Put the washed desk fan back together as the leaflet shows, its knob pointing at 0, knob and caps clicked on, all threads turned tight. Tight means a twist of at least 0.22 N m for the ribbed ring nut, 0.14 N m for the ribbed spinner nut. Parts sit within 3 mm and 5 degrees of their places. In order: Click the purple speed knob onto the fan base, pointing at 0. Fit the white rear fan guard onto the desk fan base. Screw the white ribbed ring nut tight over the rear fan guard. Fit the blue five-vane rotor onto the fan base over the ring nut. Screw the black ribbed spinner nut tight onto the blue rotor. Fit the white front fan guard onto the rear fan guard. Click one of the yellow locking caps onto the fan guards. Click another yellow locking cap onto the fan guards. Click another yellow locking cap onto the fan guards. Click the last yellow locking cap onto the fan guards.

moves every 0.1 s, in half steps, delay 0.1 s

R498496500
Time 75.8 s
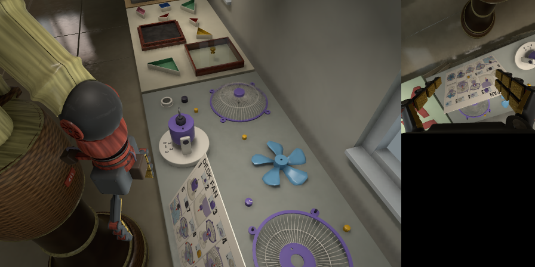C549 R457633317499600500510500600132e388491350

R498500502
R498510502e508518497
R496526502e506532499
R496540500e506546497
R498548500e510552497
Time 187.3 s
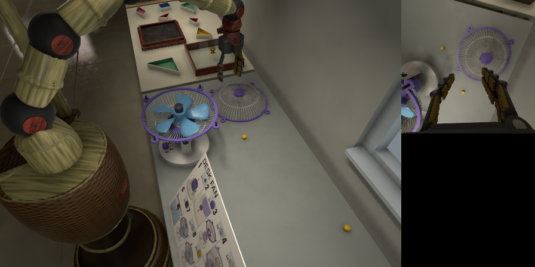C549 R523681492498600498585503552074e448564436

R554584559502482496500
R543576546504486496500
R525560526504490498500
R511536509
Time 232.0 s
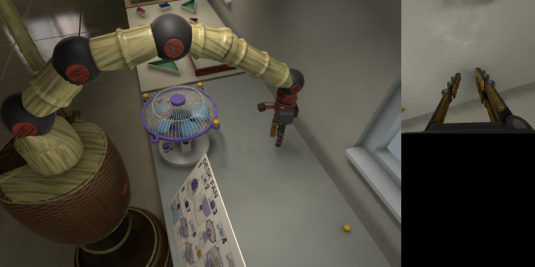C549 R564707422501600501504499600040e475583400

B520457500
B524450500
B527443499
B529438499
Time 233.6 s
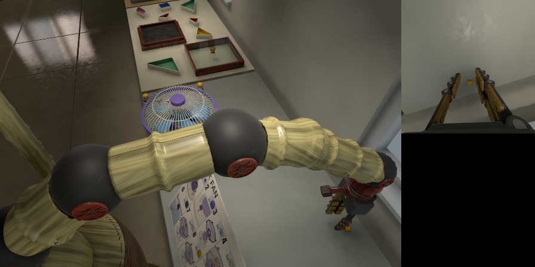C549 R595707337501600502504498600040e504583318

hold
hold
hold
hold
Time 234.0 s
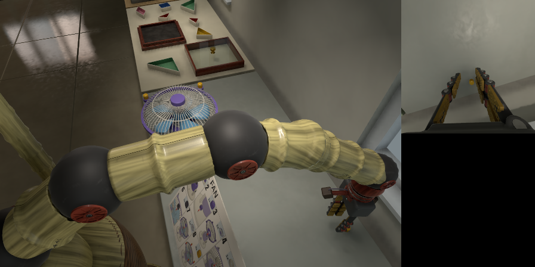C549 R595707337501600501504499600040e505583317

hold
hold
hold
hold
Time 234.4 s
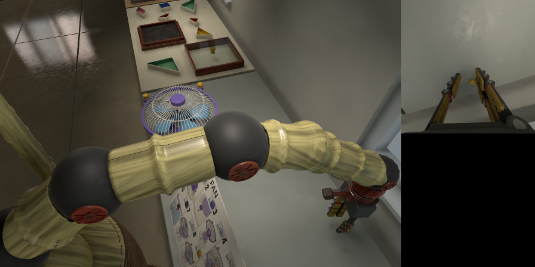C549 R595707336501600502505498600040e505583316

hold
R514500501500494500500
R533506505500484498500
R557518513498476498500
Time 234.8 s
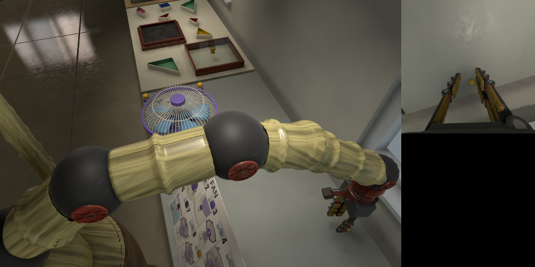C549 R596707337501600501503499600040e505584317

R566530516498470498500
R553536513498476498500
R531536505500486496500
R510518501500494496500
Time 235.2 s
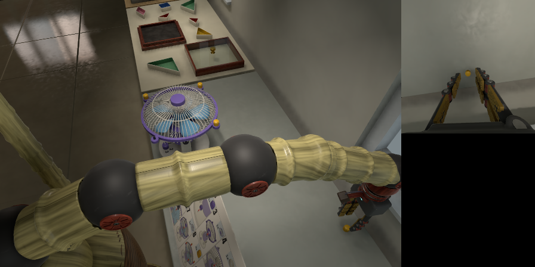C549 R608713339501600500486500599040e511602319

R498502498
R496494498
hold
hold
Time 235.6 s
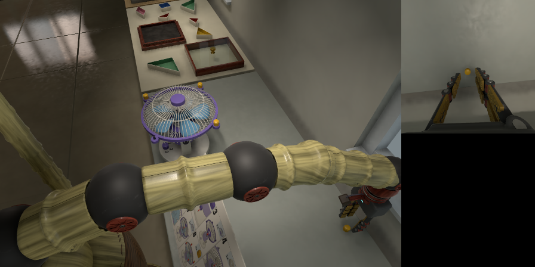C549 R610716340502600500483500599040e512605319

hold
R500516498
R502536496502500500467
R502552496
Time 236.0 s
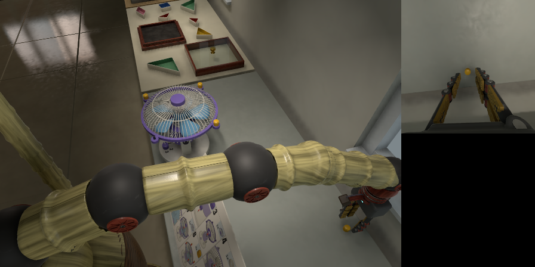C549 R610717340503600500483500599040e512606319

R502544496
R498524498
R494506499500500498500
hold
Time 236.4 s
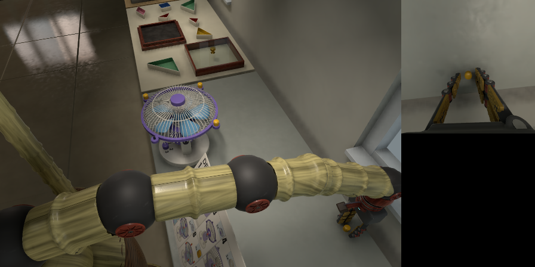C549 R611727339502600501483500599038e514616319

hold
hold
hold
hold
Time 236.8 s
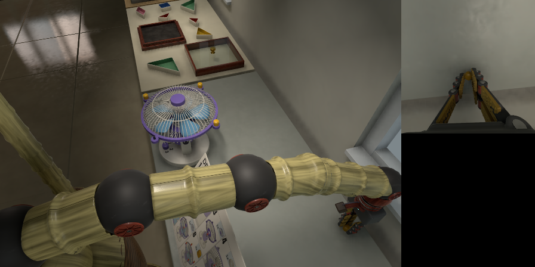C549 R611726339503600500483500599018e513615319

hold
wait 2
R494496497
hold
hold
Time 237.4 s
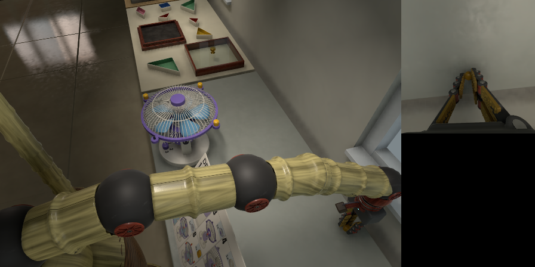C549 R611726339503600500483500599017e513615319

R494496499
hold
hold
R496476498
R492452499
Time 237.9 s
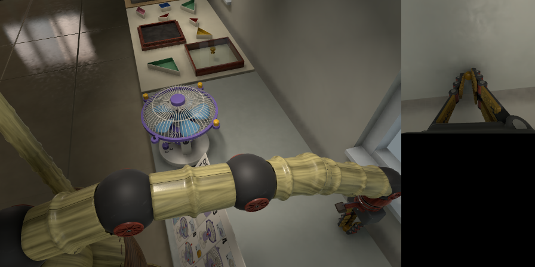C549 R611726339503600500483500599017e513614319

R478420506500496500500
R457408512500492500500
R434412520500486500500
R416426526500482502500
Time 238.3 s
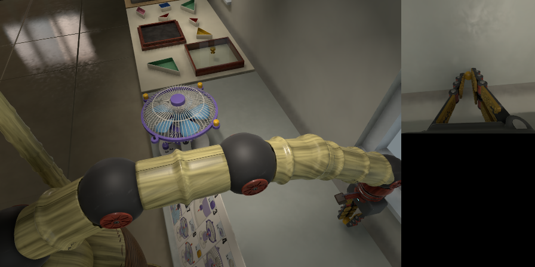C549 R606712341504600501479500598017e510599319

R401436534498478504500
R395434538498476504500
R389430539500476502500
R385428539500476502500
